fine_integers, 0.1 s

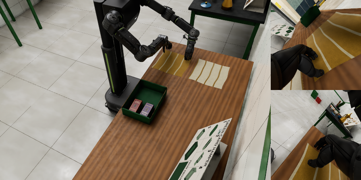R 358 132 833, 0 -1 -100, 6 100 -1, 43, tips 13 12 104, 17 68 105, 3 68 105, -11 68 102, -23 69 92. L 553 127 821, 0 -1 -100, -5 100 -1, 43, tips 13 -11 105, 18 -67 106, 4 -67 105, -11 -68 102, -23 -69 92. Base. Camera 902 -1317 2075, -35 56 -75, 89 46 -7
35822,13186,83319,988,31397,-120,4345,1275,1151,10420,1725,6755,10502,307,6756,10520,-1078,6765,10227,-2308,6940,9189,55339,12680,82088,721,-31378,85,4349,1294,-1111,10473,1787,-6722,10550,351,-6719,10543,-1082,-6793,10204,-2291,-6940,9184,0,0,0

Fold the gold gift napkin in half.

35810,13461,81653,921,31368,25,4408,1213,1079,10421,1722,6759,10499,306,6813,10543,-1080,6748,10225,-2272,6997,9178,55364,12640,81593,732,-31381,61,4360,1302,-1080,10475,1793,-6674,10561,374,-6793,10548,-1085,-6774,10202,-2325,-6970,9196,2,-6,-1
